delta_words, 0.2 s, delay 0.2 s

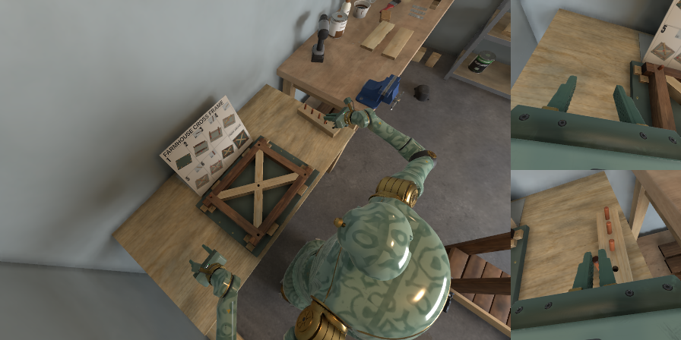R 324 953 776, -61 58 54, 67 0 75, 10. L -265 915 98, -65 58 50, 61 0 79, 60. Base. Camera 1912, -5 89 45, 100 5 0

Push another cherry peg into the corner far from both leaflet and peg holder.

R left 57 up 7 near 86 ccw 14 close 10 L right 0 B500500500
